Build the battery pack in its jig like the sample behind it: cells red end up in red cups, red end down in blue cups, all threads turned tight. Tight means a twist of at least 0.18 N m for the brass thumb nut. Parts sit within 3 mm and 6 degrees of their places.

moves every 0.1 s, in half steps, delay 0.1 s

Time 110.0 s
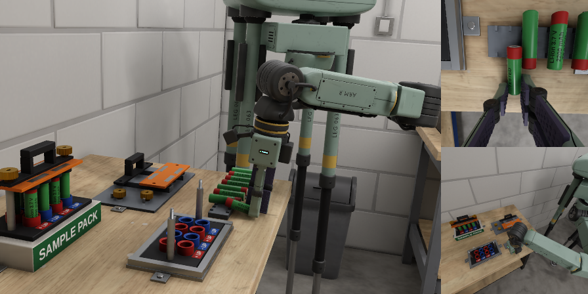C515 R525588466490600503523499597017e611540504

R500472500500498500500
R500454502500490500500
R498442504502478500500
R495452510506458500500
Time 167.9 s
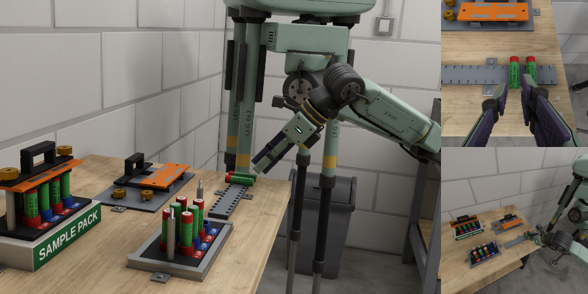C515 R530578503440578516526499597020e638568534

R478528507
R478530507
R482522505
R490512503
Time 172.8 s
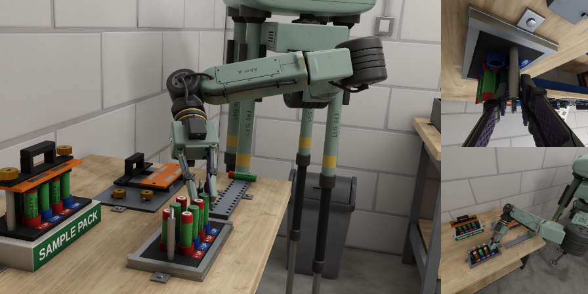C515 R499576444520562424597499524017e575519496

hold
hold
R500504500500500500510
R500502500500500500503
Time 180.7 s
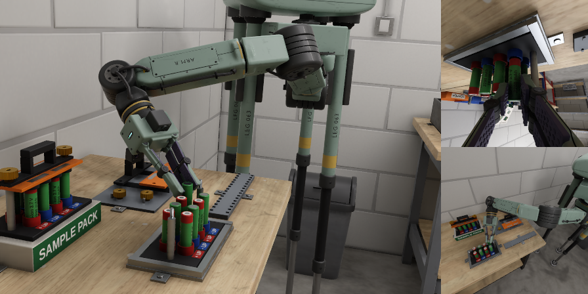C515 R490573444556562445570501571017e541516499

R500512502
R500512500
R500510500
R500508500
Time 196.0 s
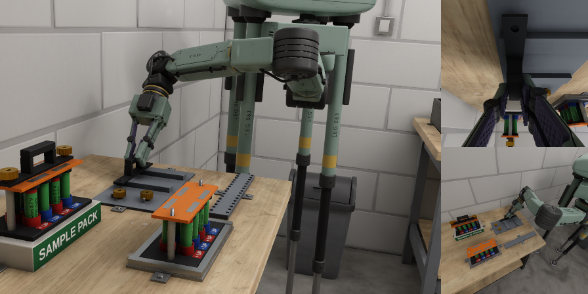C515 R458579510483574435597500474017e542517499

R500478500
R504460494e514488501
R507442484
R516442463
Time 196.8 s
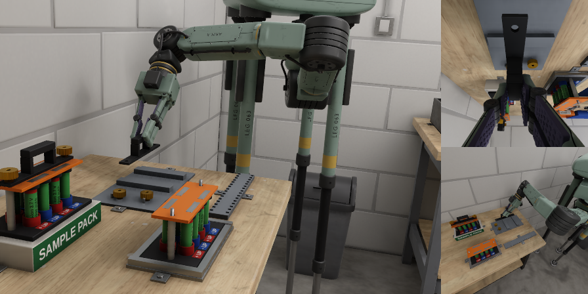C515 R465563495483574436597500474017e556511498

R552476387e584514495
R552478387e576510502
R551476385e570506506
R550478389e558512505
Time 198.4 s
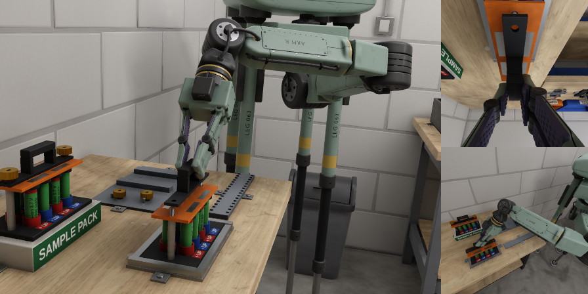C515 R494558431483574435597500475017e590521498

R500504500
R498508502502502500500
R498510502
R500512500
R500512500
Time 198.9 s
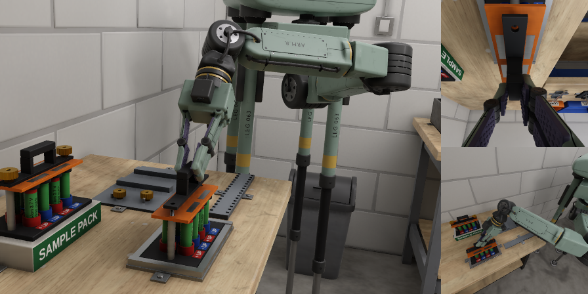C515 R494559432483575436597500474017e590521498

R500512500
R500510500
R500510500
R500508500
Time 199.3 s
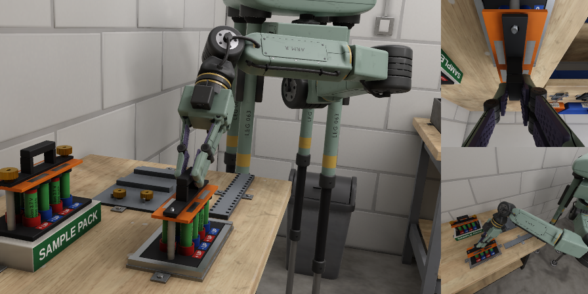C515 R494562431483575436597500474017e590522498

hold
hold
R500500500
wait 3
R500502500500500500515
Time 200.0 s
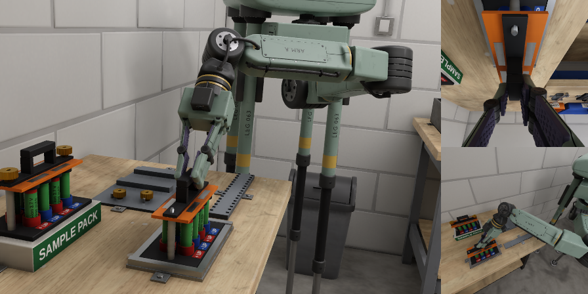C515 R494562432483574435597500474017e590523498

hold
hold
hold
hold
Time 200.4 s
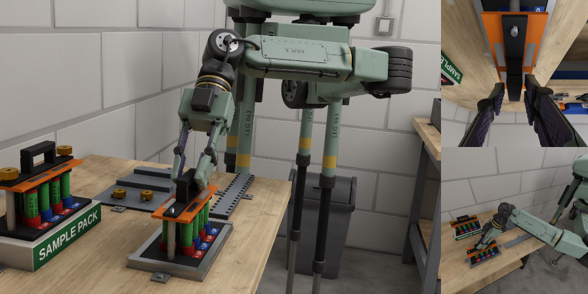C515 R494563431483574435597500474032e590523498

hold
R500496500
R500486500
R498472500
R496452506502498498500
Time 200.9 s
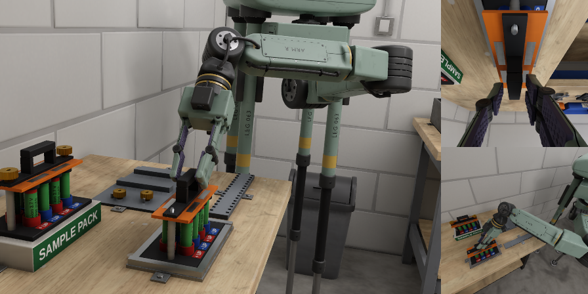C515 R494561431483574435597500474032e590522498

R495442516506496500500
R490458535512488501500
R485488555518482501500
R475514580526474502500
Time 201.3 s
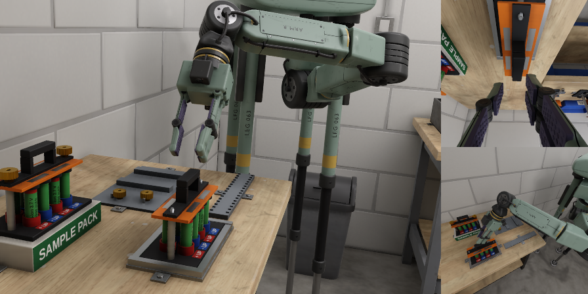C515 R492551435485577438598502479032e587516499

R472532596532468504500
R468542608536466504500e447510487
R468542610536466502500e449516487
R467544614538464504500
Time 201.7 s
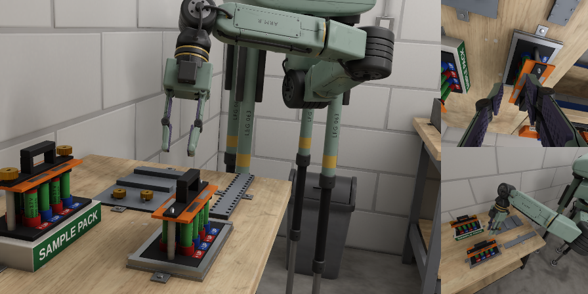C515 R487557455495589455600506501032e578515497

R467546614540462504500
R468548610538464504500
R470548602536466504500
R475550588530472502500
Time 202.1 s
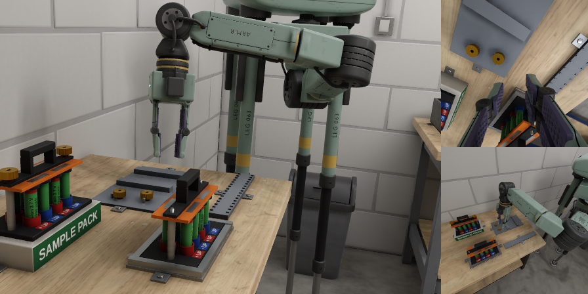C515 R479566479501598481595505530032e568520495

R482550567524480503500
R489546545518486503500
R493536522510492501500
R497524510
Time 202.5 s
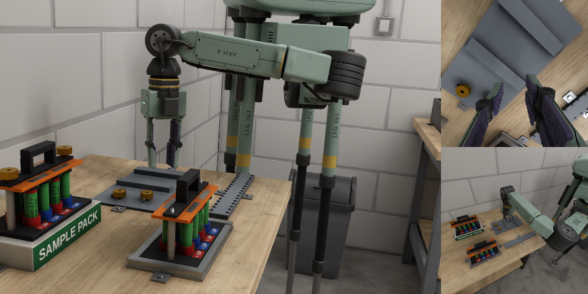C515 R475576494501600499589500546032e564527493

R498512504
R500504500
hold
hold
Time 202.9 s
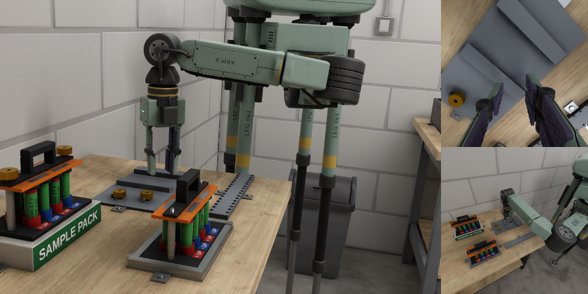C515 R475580496501600500588499547032e564529493

hold
R500500500 B504498500
B516493500
B530488500
B539484500
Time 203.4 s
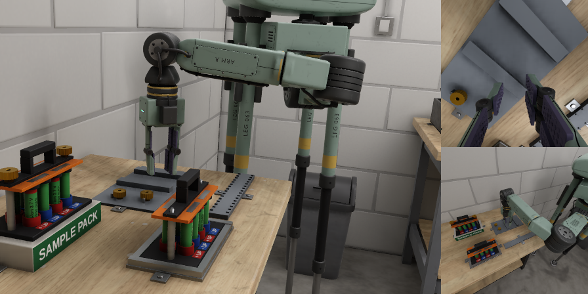C515 R474579494501600500588499547032e563529490

B538483500
B529487500
B514494500
hold
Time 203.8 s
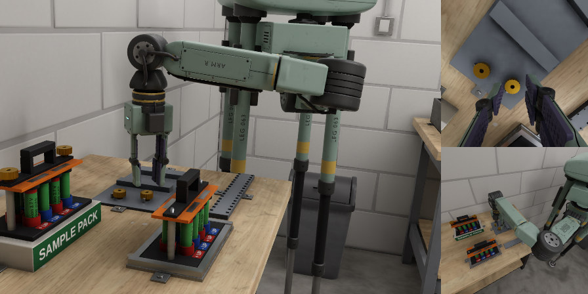C515 R470580477501600501588499547032e559529474

hold
hold
hold
hold
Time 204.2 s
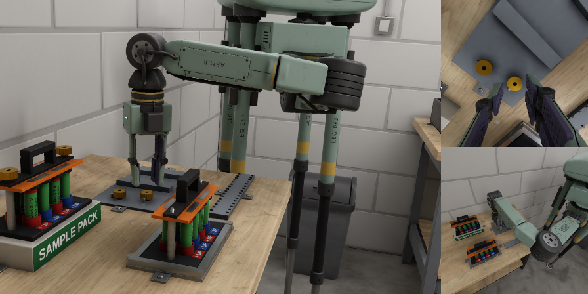C515 R470580477501600500588499547032e559529474

hold
R500502500
R502504500
R502512500
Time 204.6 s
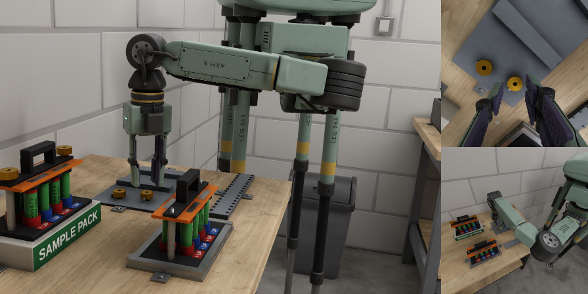C515 R470580476501600500588499547032e559529474

R502520498
R500526498
R500526500
R500518502
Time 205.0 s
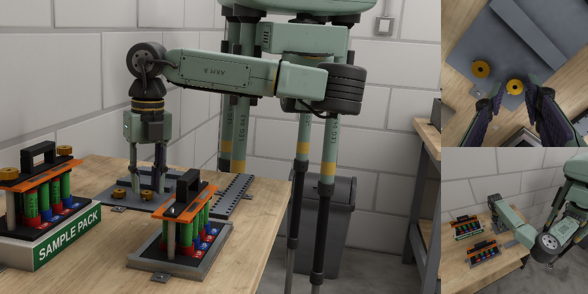C515 R470585476501600500588499547032e559531473

R500510500
hold
R500502500
hold
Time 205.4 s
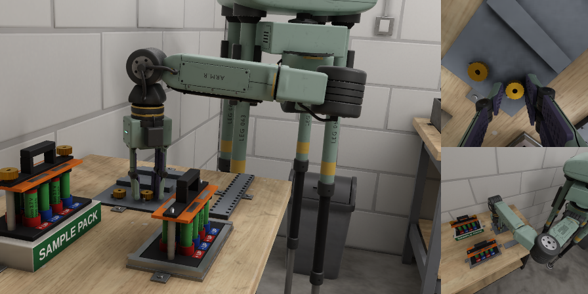C515 R470587476501600500588499547032e559532473

hold
R500500500500500502487
hold
hold
hold
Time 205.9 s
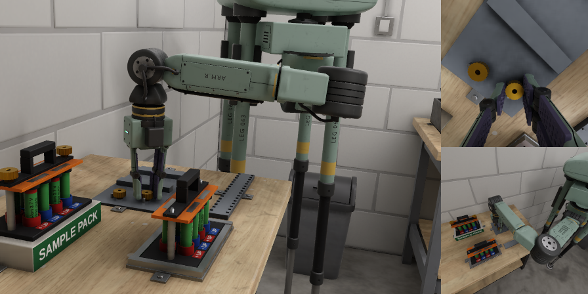C515 R470587476500600500588500547025e560532473

hold
R502500500500500500492
hold
hold
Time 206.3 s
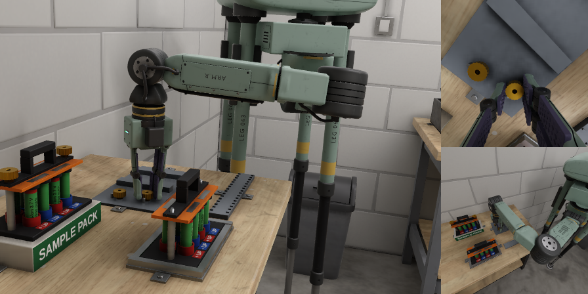C515 R470587476500600500588500547024e560532473

R500490500
R500470500
R500442498498498500500
R500414498500496498500
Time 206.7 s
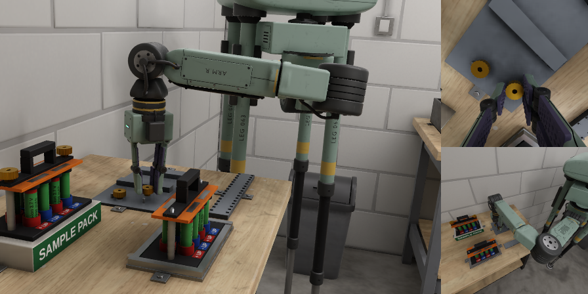C515 R470582476500600500588500547024e560531473

R502414494500486498500
R503436484500472500500
R508464471500452500500
R514480459500430500500
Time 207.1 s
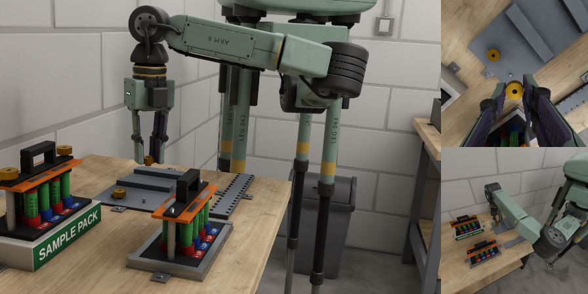C515 R471567474500600500580500560024e559522475

R517486449500412500500
R519486441500400502500
R516486439500396502500
R518486439500396500500
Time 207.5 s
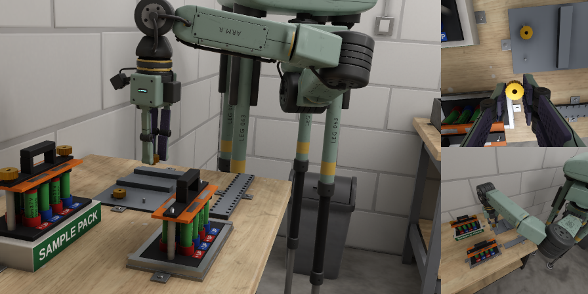C515 R474564462500600501525499597024e562517476

R518486439500392500500
R518486439498394500500
R519486441498396500500
R519486441500394500500
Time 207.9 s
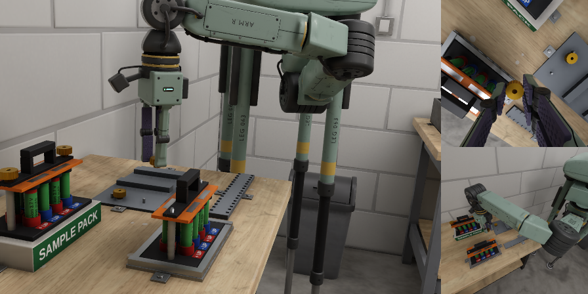C515 R478560449499600500447499585024e563512478

R518484439500392500500
R518486439500394500500
R517486441498394500500
R518486439498392500500
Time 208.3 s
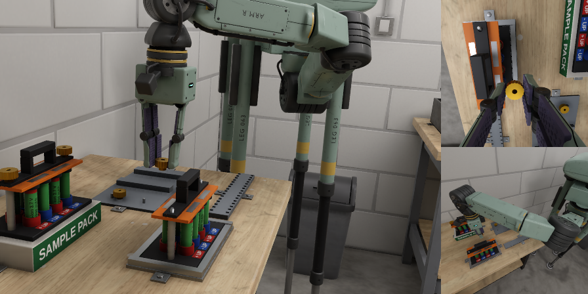C515 R483557436499600500402499520024e561509479

R518484439498392500500
R519486441500394500500
R517488443500400500500
R515492447498406500500
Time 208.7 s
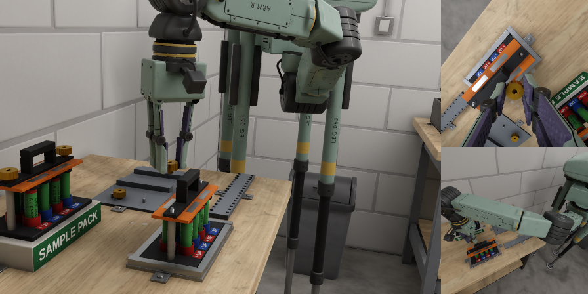C515 R487554422499600500418499443024e556507480

R512504457498422500500
R508522467500442500500
R507534478500462500500
R503540490500482500500
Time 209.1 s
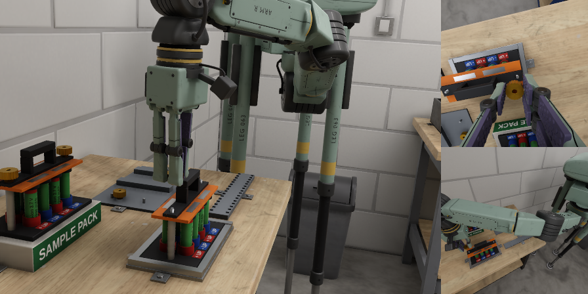C515 R489557414500600499458499409024e550509480

R502534496498494500500
R500522500
R500510500500500500500
R500504500
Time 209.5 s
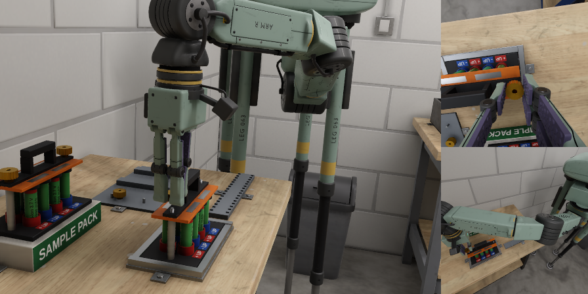C515 R489563413500600499462499407024e551512479

hold
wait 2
R498504500502500500500
R496508500
R496510500
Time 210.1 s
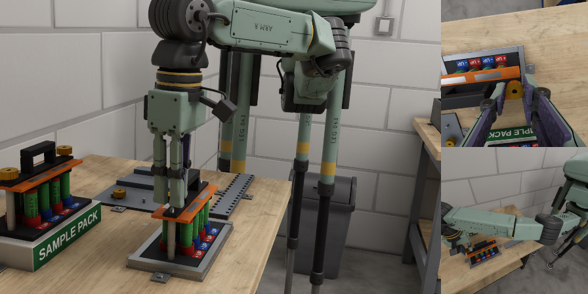C515 R489563413500600499462499407024e551513478

R498508500
R500506500
hold
hold
R500502500500518500500
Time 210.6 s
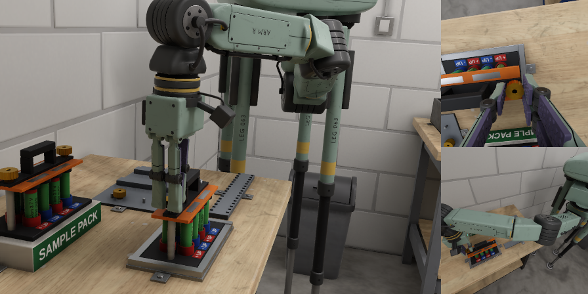C515 R489565413500600500462500407024e550513478

R500502500500554500500
R500504500500584500500
R500504500500594500500
R500504500500594500500
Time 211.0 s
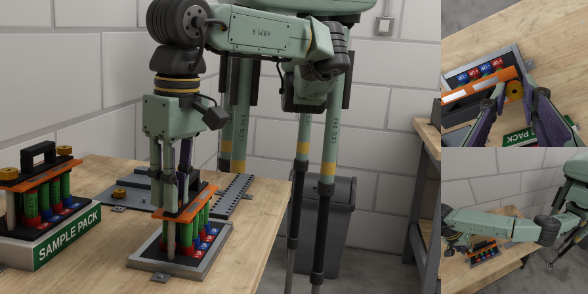C515 R489565413500600500432500426024e551514478

R500502500500596500500
R500502500500594500500
R500502500500596500500
R500504500500596500500
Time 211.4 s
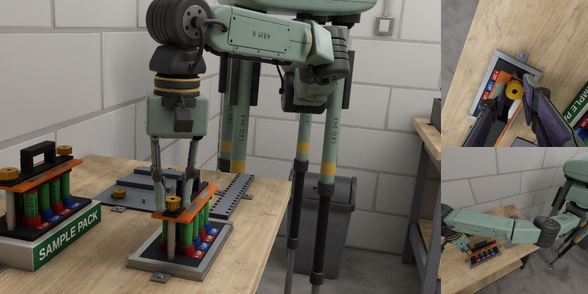C515 R489565413500600500401500488024e551516477

R500504500500596500500
R500502500500594500500
R500502500500596500500
R500502500500596500500
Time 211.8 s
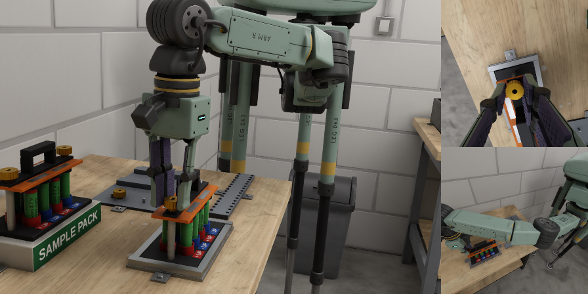C515 R489565413500600500417500556024e551518477

R500504500500596500500
R500502500500594500500
R500502500500594500500
R500504500500594500500
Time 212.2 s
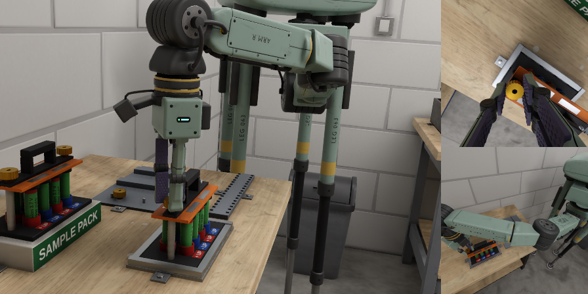C515 R489565413500600500475500597024e551519476

R500502500500594500500
R500502500500594500500
R500504500500594500500
R500504500500596500500
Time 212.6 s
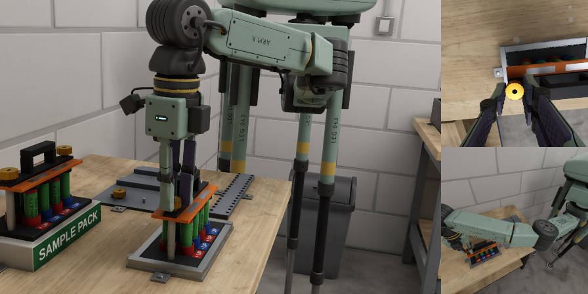C515 R489565413500600500544500590024e551520476

R500502500500596500500
R500502500500596500500
R500502500500594500500
R500502500500596500500
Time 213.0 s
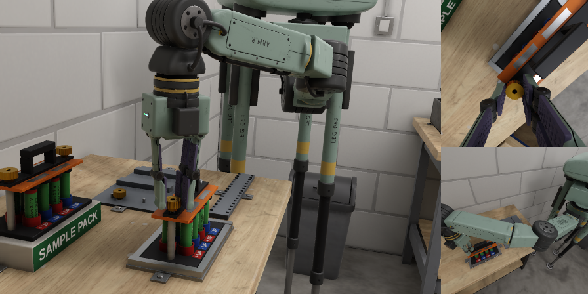C515 R489565413500600500592500539024e551521476

R500502500500594500500
R500504500500596500500
R500502500500594500500
R500502500500562500500
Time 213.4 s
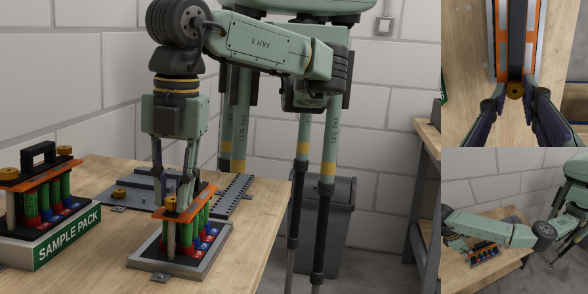C515 R489565413500600500595500468024e551522475

R500502500500524500500
hold
hold
R500502500500500500510
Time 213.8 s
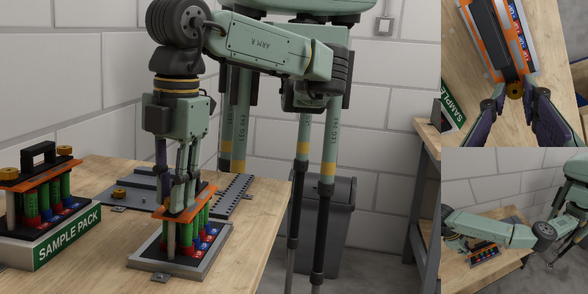C515 R489565413500600500582500443024e551522475

R500502500500500500506
hold
hold
R500500500500482500500
